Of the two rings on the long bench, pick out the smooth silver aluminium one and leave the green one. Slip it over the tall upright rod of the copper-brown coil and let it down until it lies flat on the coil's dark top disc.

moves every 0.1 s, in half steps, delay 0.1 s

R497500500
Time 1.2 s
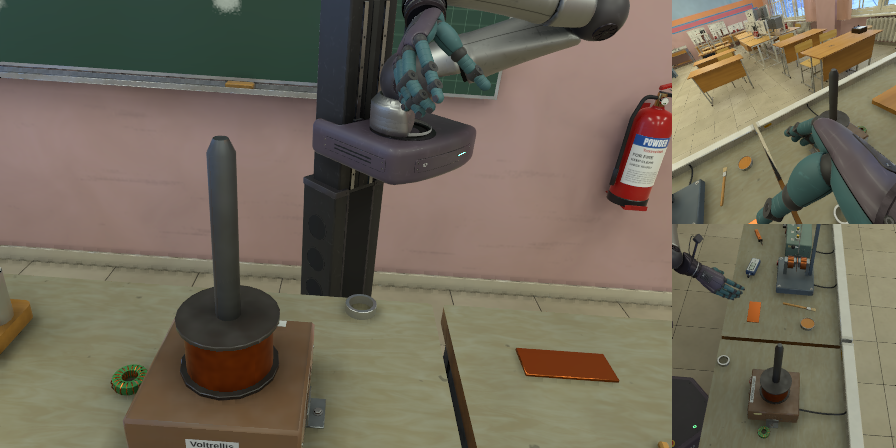C528 R546538425555565448429504430096t515488623i521606624m504606625r487607622l472604602e619516498

Rm500498500
Ri498500500m500481499r500489501l500498501
Ri496500500m500456485r500458494l502476507
Ri495500500m502445462r502437467l506446496
Rm502459456r503450448l507439468
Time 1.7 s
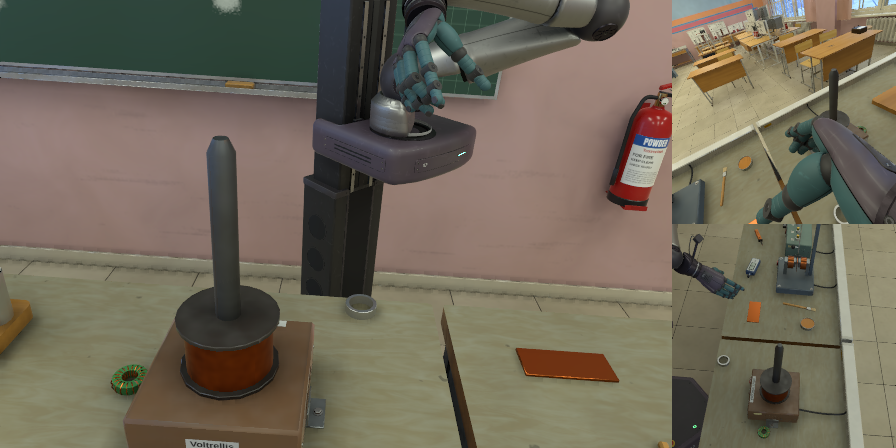C528 R546538425555566448429504430085t515488623i518605624m504572617r487576620l473589608e619516498

Ri498500500m502483469l505462455
Rl501489465
Rm500499494l500500486
Rm500500496r500501495l501500495
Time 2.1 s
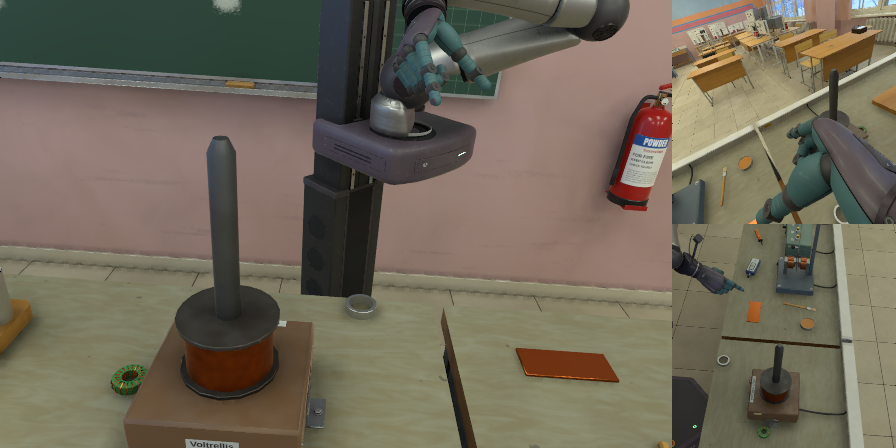C528 R546538425555566448429504430071t515488623i515605624m506544578r490540571l478538564e619516498

Rl501501496e497486516
Rl500501497e490464542
Rr500500499l500501499e482446564
Re476436574
